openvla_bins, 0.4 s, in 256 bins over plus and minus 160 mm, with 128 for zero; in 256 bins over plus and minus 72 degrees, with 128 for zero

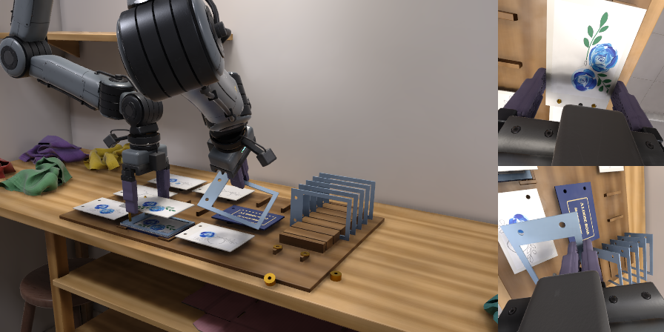R -19 26 1066, 12 60 79, 46 -74 49, 8. L -226 78 1165, 1 96 27, -54 23 -81, 91. Base. Camera 452, 0 -96 -27

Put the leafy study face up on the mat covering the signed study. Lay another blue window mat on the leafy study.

125 128 131 126 128 129 0 128 148 133 128 128 128 226 128 128 128
